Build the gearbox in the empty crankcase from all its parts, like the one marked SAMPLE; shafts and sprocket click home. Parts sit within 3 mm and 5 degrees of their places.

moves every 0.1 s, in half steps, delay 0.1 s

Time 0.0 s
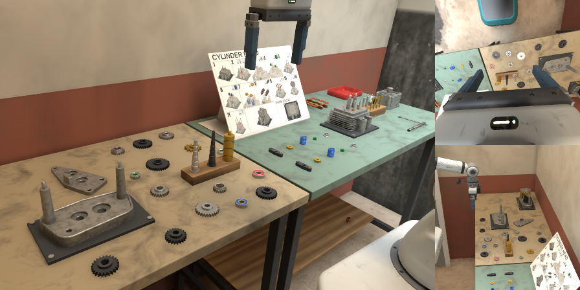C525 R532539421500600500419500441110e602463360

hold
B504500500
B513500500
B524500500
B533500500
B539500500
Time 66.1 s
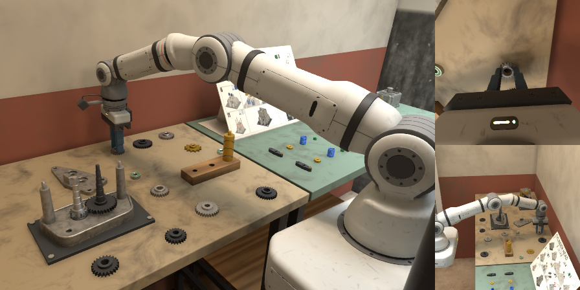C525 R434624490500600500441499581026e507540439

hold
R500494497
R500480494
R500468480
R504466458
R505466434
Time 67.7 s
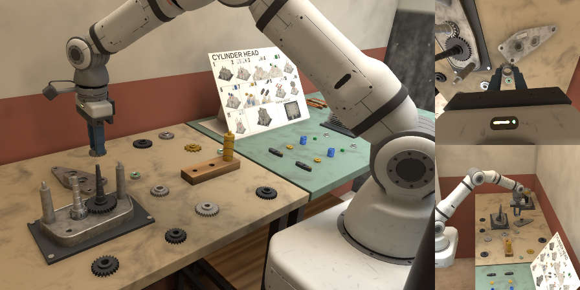C525 R436599439500600501438499579026e515499409

R506456397500496500500
R505456398
R503458402
R503466414499498499500
R503480434
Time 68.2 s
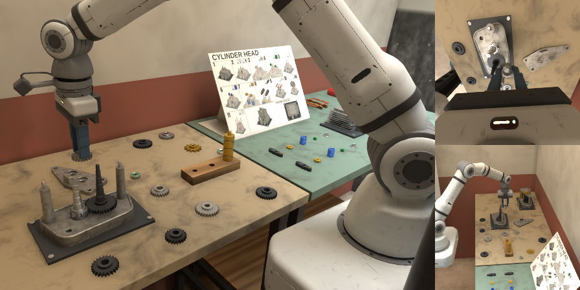C525 R437588412500600501437499577026e520489395

R502500456
R502518476
R502524490
R500520497
R500510500
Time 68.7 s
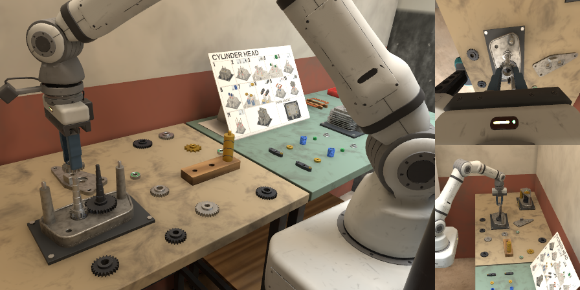C525 R438589401500600501436500577026e521489391

R500504500
hold
hold
hold
hold
R500516500
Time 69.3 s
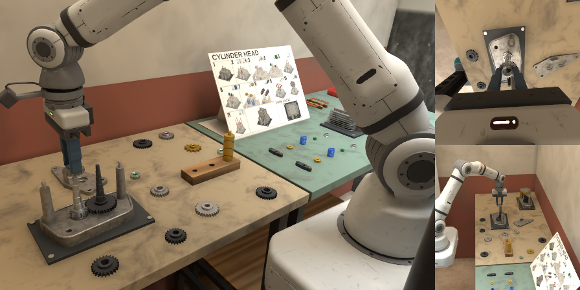C525 R438590401500600500436500577026e520489391

R500536500
R500560500
R500568500
R500560500
R500544500500500503500
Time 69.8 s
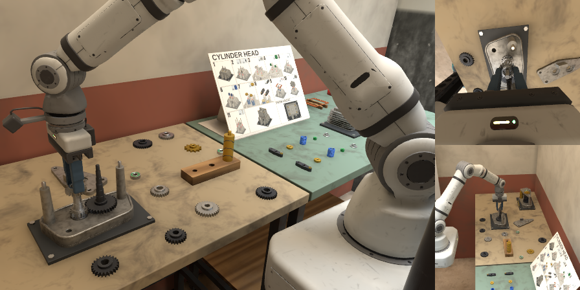C525 R438603401501600500436500577026e516493391

R500530500
R500522500
R500518500
R501516499
R501510499
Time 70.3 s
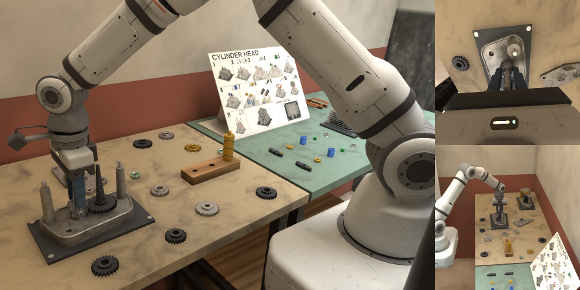C525 R438611401500600500436499577026e513496392

hold
hold
R500502500500500500510
R500502500500500500508
hold
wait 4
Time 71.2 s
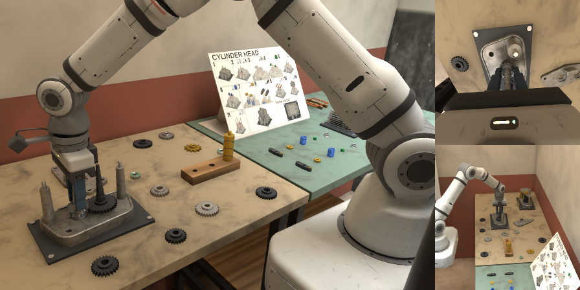C525 R438611401499600500436499577031e512497392

hold
R500490500
R500472500
R501444504
R503418514
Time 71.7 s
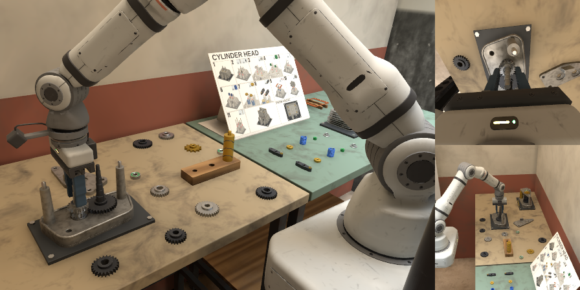C525 R438608401499600500436499577034e513496392

R502410528
R505420545
R509444567
R508466586
R511490601
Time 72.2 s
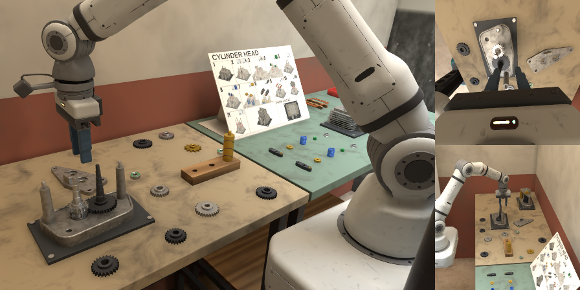C525 R439588413499600500436499577034e521489395

R511508606
R512518608
R512524608500502500500
R514524609
R514524609
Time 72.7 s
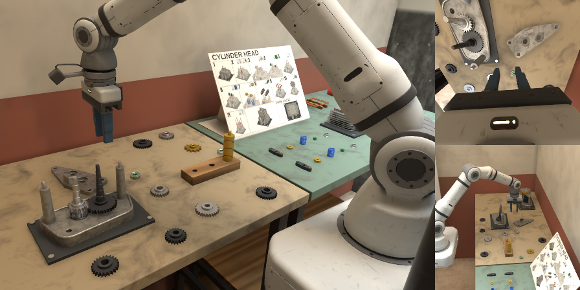C525 R442592441499600500437500577034e521492408

R512524608501500499500
R512524608
R512524608
R514524606
R514524606
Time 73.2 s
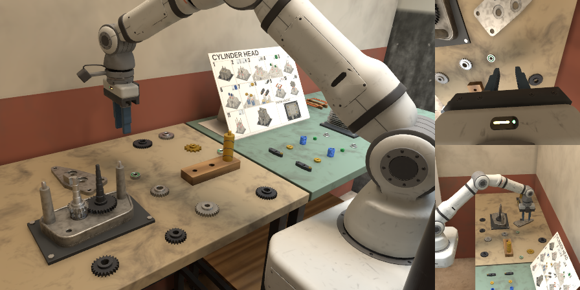C525 R445598470500600500437500577034e519502423

R512524608
R511524606
R511524603
R510530591
R509540569501502501500
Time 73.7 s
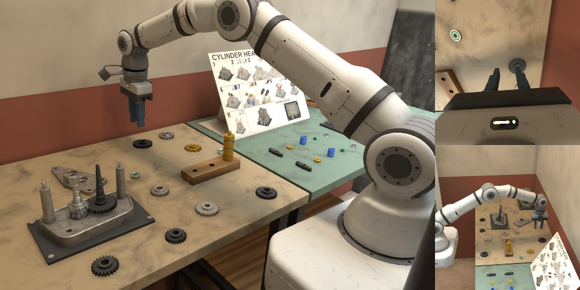C525 R448604498500600500437500577034e518518439

R505544543
R502544520
R500536508
R500522503
R500510500500500500500
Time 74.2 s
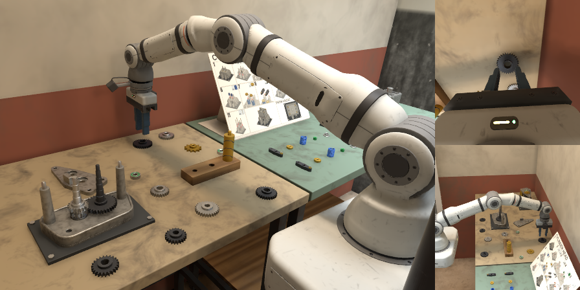C525 R449615506500600500437500578034e517531446

hold
hold
hold
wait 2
R500514500
R500530500
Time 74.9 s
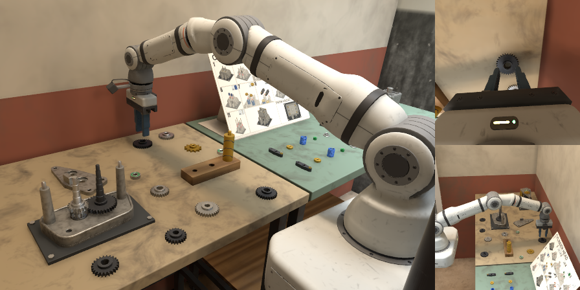C525 R449616506500600500437500578034e516532446

R500536500
R500530500
R501522499
R501514499
hold
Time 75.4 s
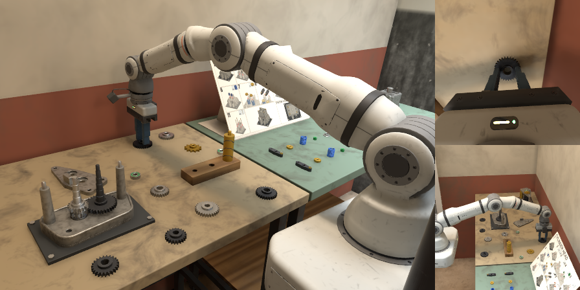C525 R449623506500600500437500578034e516536447

R500502500
hold
hold
R500502500500500500482
hold
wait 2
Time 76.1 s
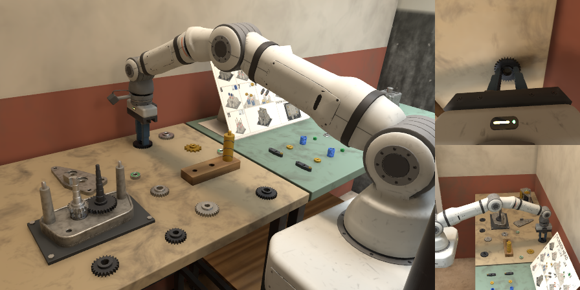C525 R449624506500600500437500578026e516536447

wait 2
R500492500
R499474499
R499454487
R501444472
R501446449
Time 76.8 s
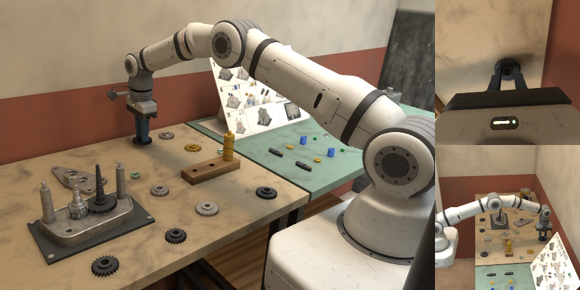C525 R449619505500600500437500578026e516532446

R498454426
R497462408
R498466400
R498466400
R498466400499498499500
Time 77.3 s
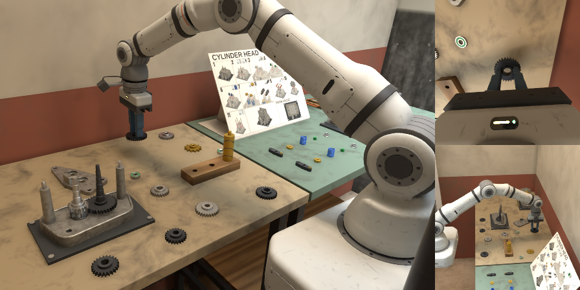C525 R449608486500600501437499578026e518512434

R499466398
R498466397
R498466397
R498466400
R498466400
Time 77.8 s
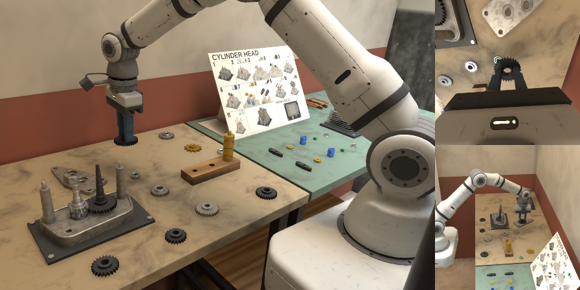C525 R448600458500600501436500577026e521498419

R498466400
R498466397
R498466400500498500500
R498466400
R498466400
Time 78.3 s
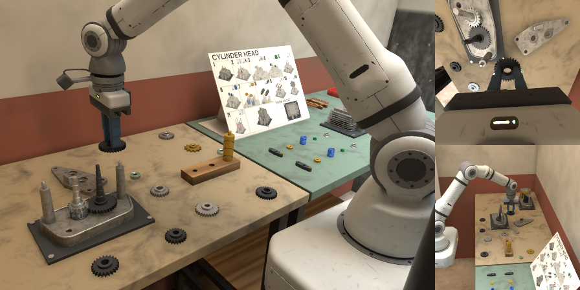C525 R447591432500600501436499577026e525488404

R499470409
R498476426
R498488449
R498504472
R500512489
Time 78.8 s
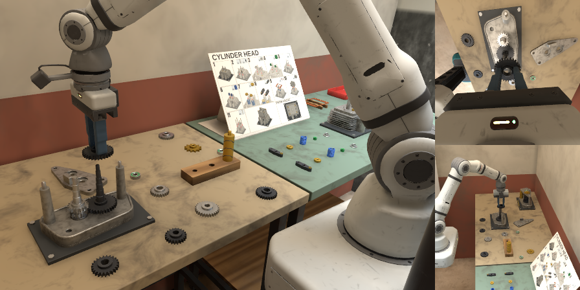C525 R447585410500600501436499577026e528483394

R500512497
R501508499
hold
R500500500
hold
